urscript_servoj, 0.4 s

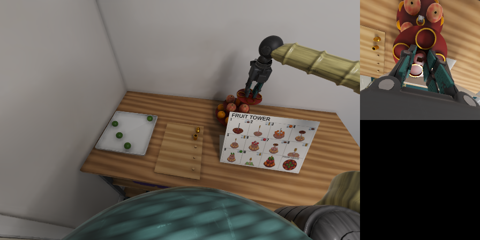R joints 100 77 80 107 92 90 51, 656 -518 308, -1 -1 -100, -37 -93 1, 27. Torso joints 777. Base. Head -13 50. Camera 126 -18 822, 63 -14 -76, -22 -98 0
servoj([1.7474, 1.3421, 1.3963, 1.8607, 1.6051, 1.5656, 0.8953])
rq_move(194)
set_torso([0.777])
set_base([0.000, 0.000, 0.0000])
set_head([-0.2198, 0.8670])

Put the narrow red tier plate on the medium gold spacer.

servoj([1.7457, 1.2771, 1.3853, 1.7607, 1.6142, 1.5519, 0.8590])
rq_move(254)
